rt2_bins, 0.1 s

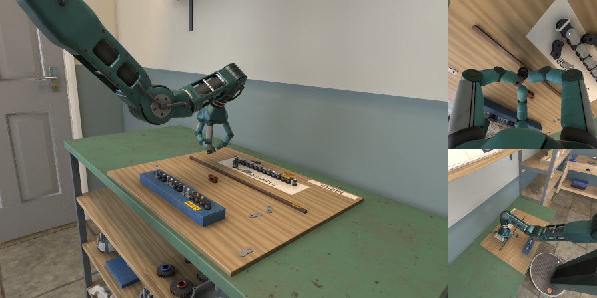R 557 99 75, 1 0 -100, 23 -97 0, 22, tips 0 -19 136, 17 10 136, -17 10 136. Base. Camera -4 -648 368, 60 74 -30, 78 -62 3

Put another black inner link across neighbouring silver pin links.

0 113 116 128 128 127 99 243 128 128 128 128 128 128 128 128 128 128 128 128
